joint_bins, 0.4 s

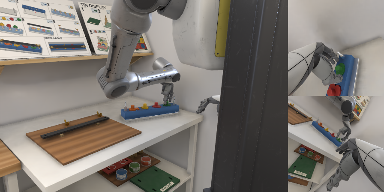R joints -34 13 -29 133 -4 -41 1, 357 -160 61, 31 12 -94, 88 33 34, 104, tips 9 -10 133, 25 112 135, 7 113 135, -11 113 131. L joints 40 14 -59 88 17 -62 34, 635 -66 73, 6 3 -100, -80 60 -3, 44, tips 14 -20 134, 26 -80 135, 7 -80 135, -11 -44 69. Torso joints 903. Base. Camera -485 400 415, 93 -27 -25, -28 -96 2

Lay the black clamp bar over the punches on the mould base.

128 128 128 128 128 128 128 255 128 128 128 128 128 128 128 128 128 128 128 128 128 129 129 131 128 126 128 107 129 127 128 128 128 128 128 128 128 128 129 129 128 128 128 128
